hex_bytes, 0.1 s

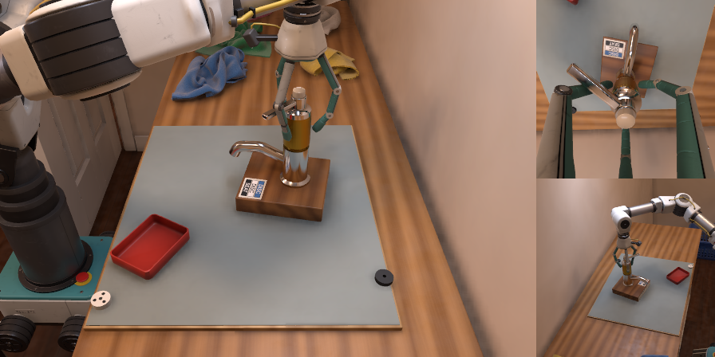R 52 478 738, 0 100 0, 53 0 85, 56, tips 0 -34 199, 30 18 199, -29 17 199. Base. Camera 654, 0 63 77, 100 1 0

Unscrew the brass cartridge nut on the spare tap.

8008008007FF8047E8B7F8008268007E67F380081A7E6800800800800
